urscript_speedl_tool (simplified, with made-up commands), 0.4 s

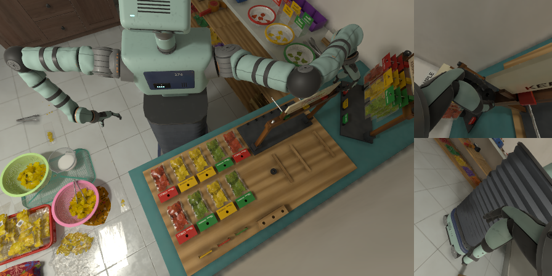R -497 1037 554, 0 100 -1, 82 1 57, 81, tips 13 -10 103, 18 89 104, 3 90 105. L 572 658 533, -1 100 0, -86 -1 51, 21, tips 12 -20 104, 18 -55 105, 3 -52 105. Base. Camera 1749, 4 91 41, 100 -4 0

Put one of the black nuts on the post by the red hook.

right: speedl(in_tool([0.000, 0.000, 0.000, 0.00, 0.00, 0.00]), a=5)
right: rq_move(0)
right: set_thumb([0.000, 0.000, 0.000])
right: set_index([0.000, 0.000, 0.000])
right: set_middle([0.000, 0.000, 0.000])
left: speedl(in_tool([0.001, 0.001, 0.009, 0.01, 0.03, 0.00]), a=5)
left: rq_move(234)
left: set_thumb([0.003, -0.003, 0.000])
left: set_index([0.000, 0.003, 0.000])
left: set_middle([0.002, -0.001, 0.003])
set_base([0.000, 0.000, 0.000])
